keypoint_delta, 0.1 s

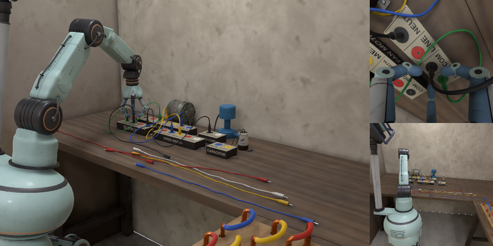R -242 497 1934, 0 100 0, -93 0 37, 40, tips 0 -28 133, 24 14 132, -24 14 132. Base. Camera 560, 0 26 96, 100 1 0

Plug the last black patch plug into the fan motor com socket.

R500494500504501499496501502t500499500i500500500m500500500 B500500500
